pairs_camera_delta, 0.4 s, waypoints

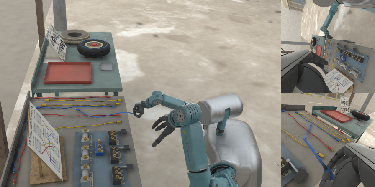R -34 151 2142, -39 88 25, -44 -42 79, 1, tips 18 36 106, 18 58 108, 6 45 62. L 58 164 1269, -64 67 39, -10 43 -90, 96, tips 15 12 123, 21 -106 124, 4 -106 125. Base. Camera 2153, 7 -87 -49

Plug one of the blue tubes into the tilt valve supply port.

R: position x=-20 y=+43 z=-79 rotation rx=-6.7 ry=-15.5 rz=+2.3 grip=-1 thumb thumb_x=+1 thumb_y=+7 thumb_z=-4 index index_x=+1 index_y=-8 index_z=-4 middle middle_x=+0 middle_y=+0 middle_z=+0 | L: position x=-1 y=+0 z=+0 rotation rx=-0.1 ry=+0.2 rz=-0.4 | base forward=+0 left=+0 turn_left=+0.0
